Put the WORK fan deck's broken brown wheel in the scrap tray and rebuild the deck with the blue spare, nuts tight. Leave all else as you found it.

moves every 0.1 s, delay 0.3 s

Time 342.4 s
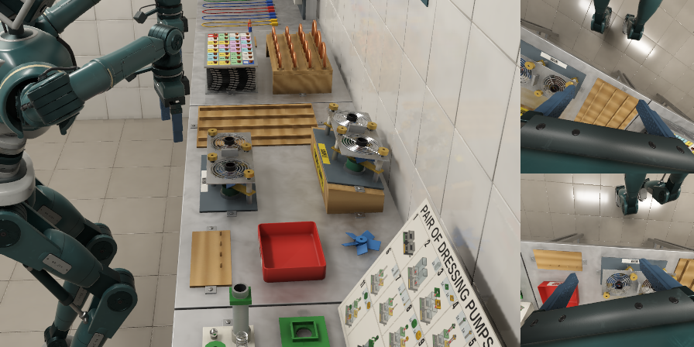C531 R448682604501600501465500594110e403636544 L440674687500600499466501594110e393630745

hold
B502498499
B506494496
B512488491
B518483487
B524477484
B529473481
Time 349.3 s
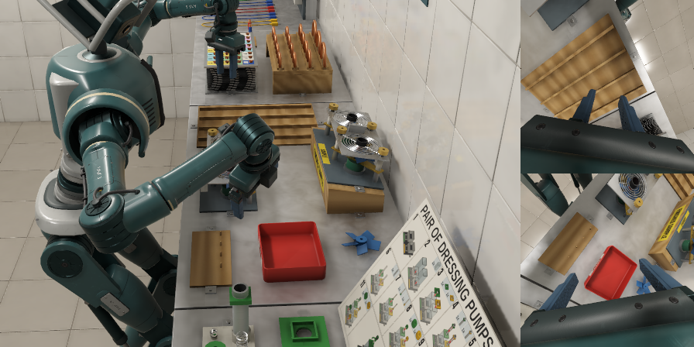C531 R500694555500584554565459564110e438676493 L475696720500600500426500567042e413660759

R511498553507505513500e542518524
R508494557504503514500e545511528
R504492559500502513500e546503531
R500490559497501511500e545495534
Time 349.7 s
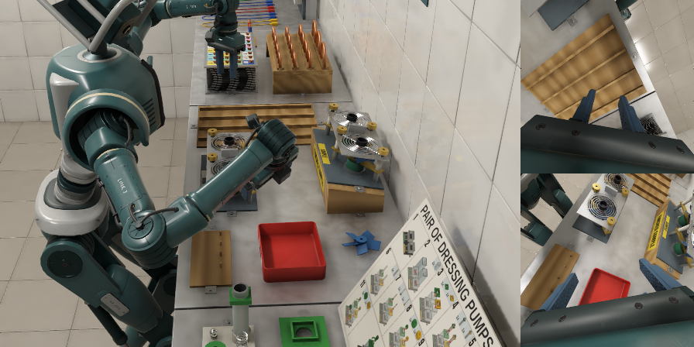C531 R505695574490576564577466553110e455687502 L475696720500600500426500567042e413659759

R496488559494501510500e543488537
R492488557491501509500e541481540
R489489554488501506500e536474539
R487491549486502504500e531471540
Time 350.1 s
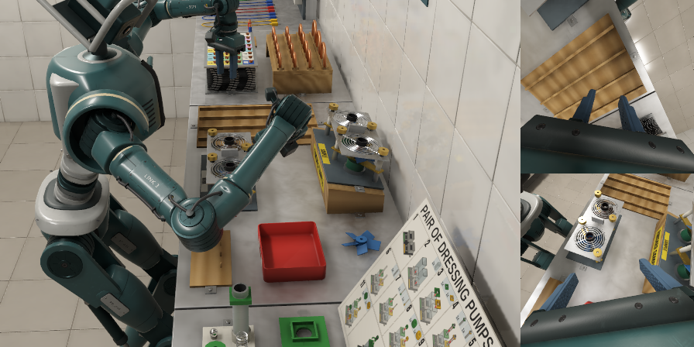C531 R505690600477576561583483553110e475685518 L475696720500600500426500567042e413659759

R485493544484504502500e526466541
R485495539483505499500e521465539
R486497533484505497500e514464536
R488499527484506495500e509464534
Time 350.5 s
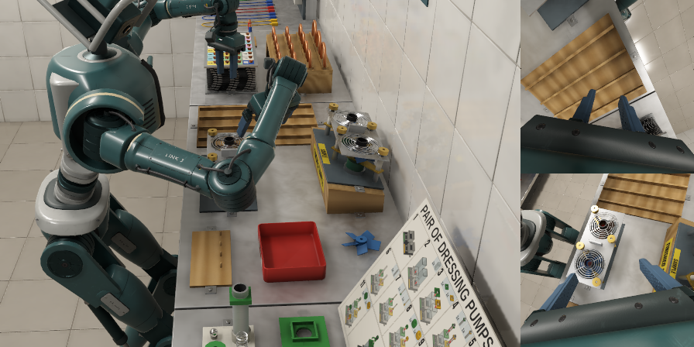C531 R498686625473587541586503551110e489672536 L475696720500600500426500567042e413659759

R490501523485507494500e505466532
R491501519486507493500e502468531
R493502514487507493500e499470527
R496502511489507493500e497474525
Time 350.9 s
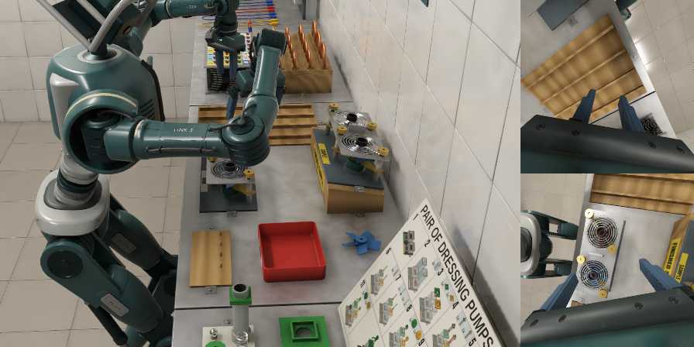C531 R493686635481595523590508543110e493657552 L475696720500600500426500567042e413660759

R498502508491507493500e496478520
R498502506492506493500e495481517
R499501504494504494500e496486514
R500501503496503496500e497490510
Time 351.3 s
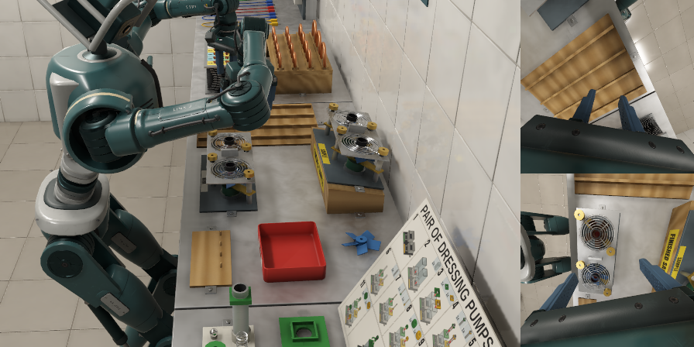C531 R491687641493599507595505532110e492645563 L475696720500600500426500567042e413659759

R500501501497502497500
hold
hold
R500500500501502500460
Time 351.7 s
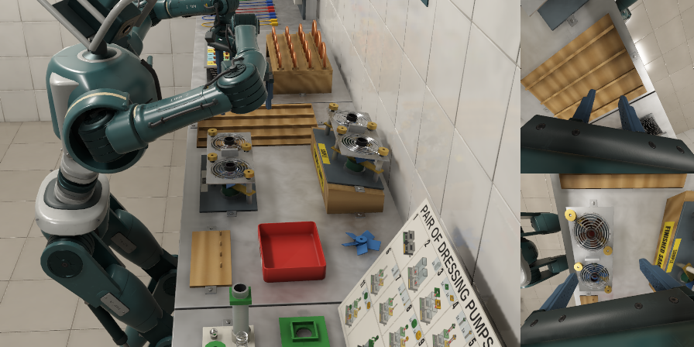C531 R491688642500600500596500527110e491640568 L475696720500600500426500567042e413659759

R500501501501511500460
R500503501500522500460
R500505501500536500500
R500507501501547499500
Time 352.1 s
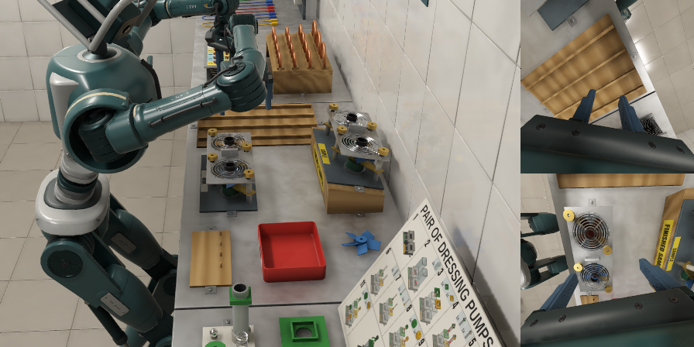C531 R490688642500600500598500520110e491640568 L475696720500600500426500567042e413659759

R500508501501554499460e495489501
R500509501501557499460e494487502
R500509502501558499460
R500509502500558499460
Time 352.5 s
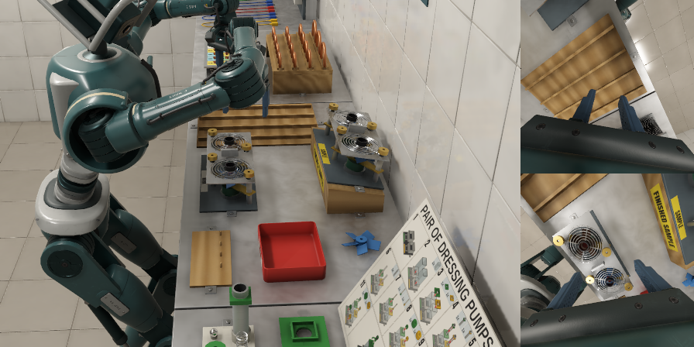C531 R490691643500600500589500455084e489637568 L475696720500600500426500567042e413659759

R500509501500558499468
R500510501501558499500
R500514501501557499500
R500519501501554499500e495491506
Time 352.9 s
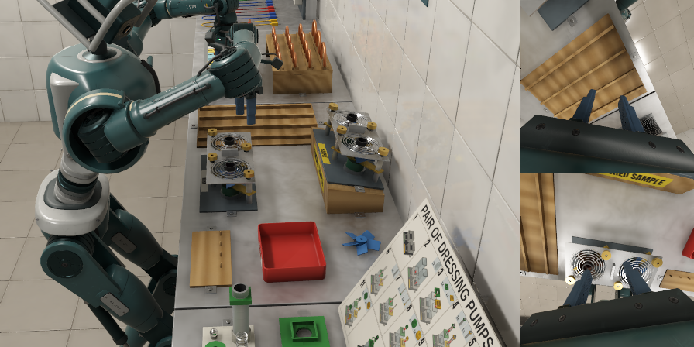C531 R490695644500600500522500402048e487632570 L475696720500600500426500567042e413659759

R500520500501545499500e495493507
R500518500500535500500e498497506
R500513500500522500500e499499505
R500508500500513500500
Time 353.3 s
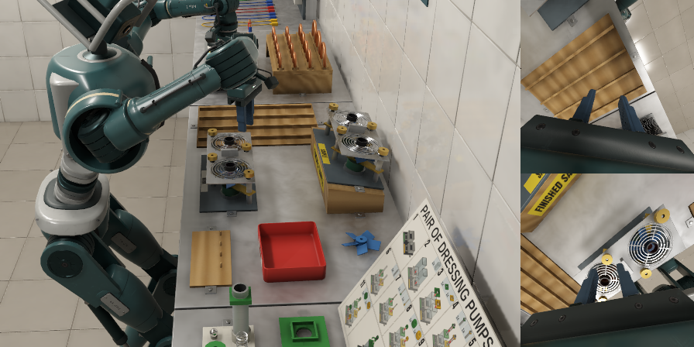C531 R490702644500600501446501416034e485628572 L475696720500600500426500567042e413660759

R499504500500507500500
R500502500500503500500
R500501500500501500500
hold
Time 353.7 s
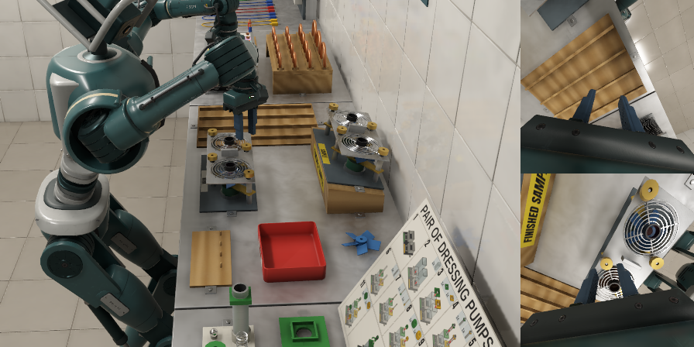C531 R490706644500600500427500432034e485628574 L475696720500600500426500567042e413660759

R500500500
hold
R500501500500501500500
R500504500500510500500
R501508500500519500500
R501513501500523499500
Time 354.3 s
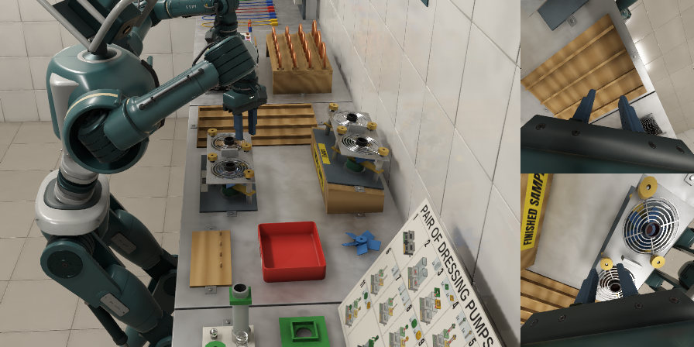C531 R490707644500600500426500432034e485628574 L475696720500600500426500567042e413660759

R501516501500522499500
R500514501501513500500
R500511500501505500466
R500506499500501500500
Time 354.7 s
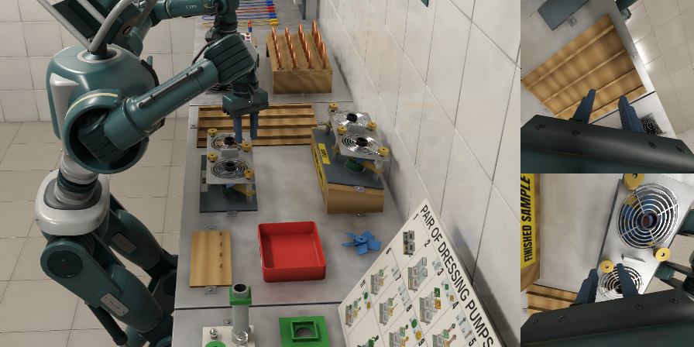C531 R491711645500600500411500455034e484628576 L475696720500600500426500567042e413660759

hold
R500500500
hold
hold
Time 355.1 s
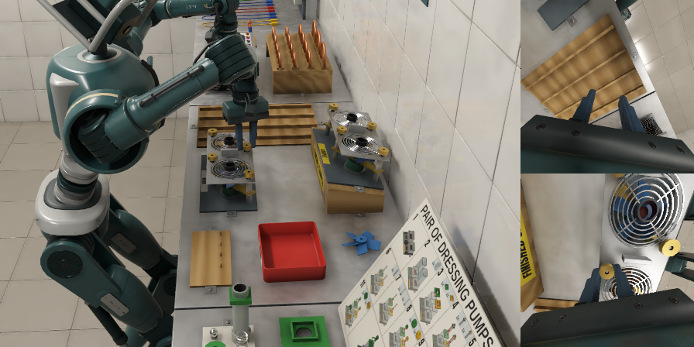C531 R491715645500600501407500463024e485629577 L475696720500600500426500567042e413660759

R500500500500494500500
R500500500500485500500
R500500501500467501500
R500500501499450501500
R500500501500442501500
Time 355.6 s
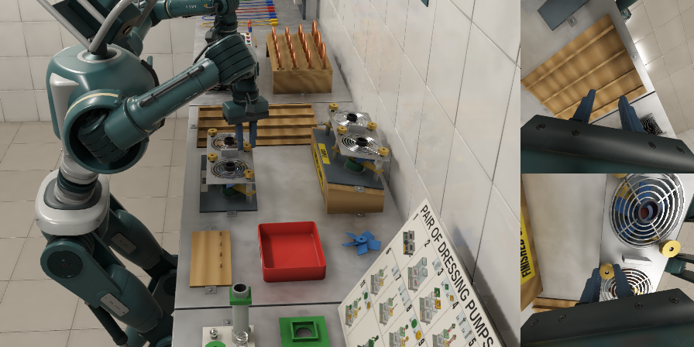C531 R491715645500600500410500457023e485630576 L475696720500600500426500567042e413660759

R500500501500441501500
R501500502500441501500
R501500502499440502500
R501500503499440501500
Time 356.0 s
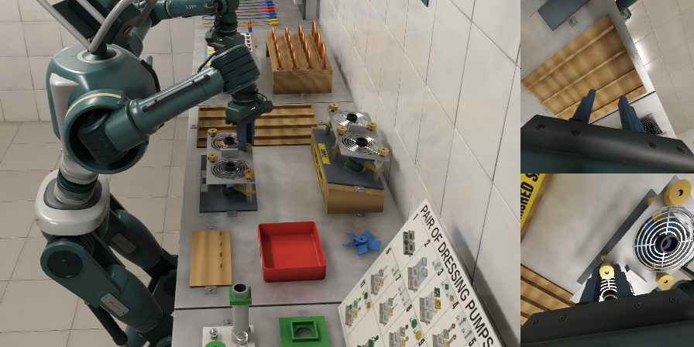C531 R491715644500600500463500407023e489636574 L475696720500600500426500567042e413660759

R501500503500440501500
R500500504500441501500
R500500504500441501500e503509500
R500500505500441501500
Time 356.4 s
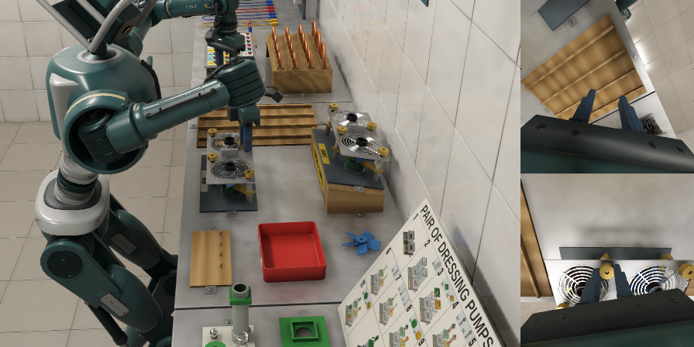C531 R491715644500600500559500419023e491642572 L475696720500600500426500567042e413660759

R500499505500440501500
R499499505501440501500
R499499505501441502500
R498499505501441502500
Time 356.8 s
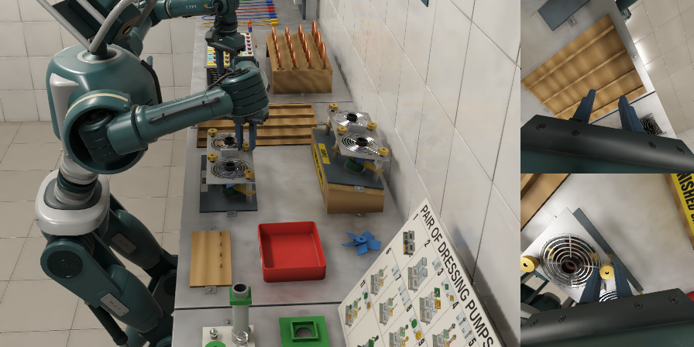C531 R491715643500600499600500495023e493646571 L475696720500600500426500567042e413660759

R498499505501441502500
R498499505500440502500e502508500
R497499505500440502500e501505503
R497499505500441502500
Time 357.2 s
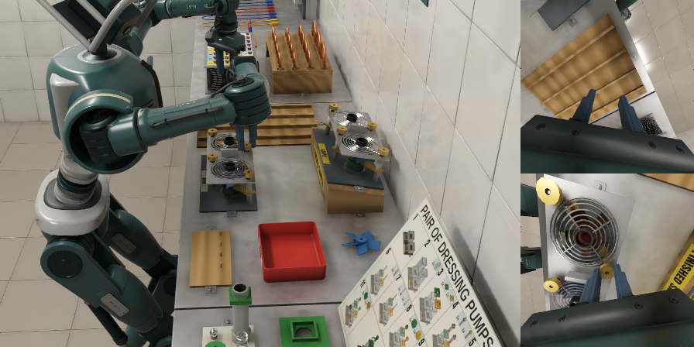C531 R491715643501600499574500567023e494651570 L475696720500600500426500567042e413660759

R497499505499441502500
R497499504499440502500
R497499504499440502500
R497499504499440502500
